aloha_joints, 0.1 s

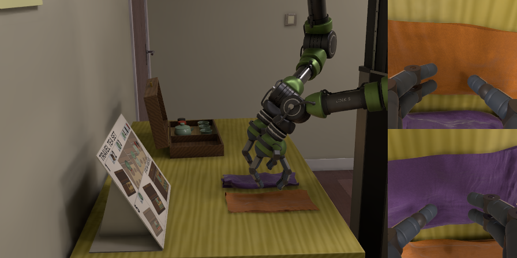R joints -40 -27 100 -40 -55 -107, 289 -121 63, 0 0 -100, -96 26 0, 37, tips 0 -28 145, 12 26 147, -12 27 147. L joints -41 -18 95 -23 -41 -144, 331 39 63, 0 0 -100, 95 -31 0, 37, tips 0 28 145, 12 -27 146, -12 -26 147. Torso joints 829. Base. Camera 907 1259 619, -26 -92 -27, -96 28 -3
[-0.719, -0.315, 1.651, -0.400, -0.722, -2.515, 0.29, 0.000, 0.028, 0.145, 0.012, -0.027, 0.146, -0.012, -0.026, 0.147, -0.699, -0.465, 1.750, -0.696, -0.966, -1.861, 0.29, 0.000, -0.028, 0.145, 0.012, 0.026, 0.147, -0.012, 0.027, 0.147, 0.829, 0.000, 0.000, 0.000]

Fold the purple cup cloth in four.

[-0.720, -0.276, 1.507, -0.460, -0.628, -2.434, 0.29, 0.000, 0.028, 0.145, 0.012, -0.027, 0.146, -0.012, -0.026, 0.147, -0.682, -0.422, 1.607, -0.745, -0.888, -1.781, 0.30, 0.000, -0.028, 0.145, 0.012, 0.027, 0.147, -0.012, 0.027, 0.147, 0.829, 0.000, 0.000, 0.000]
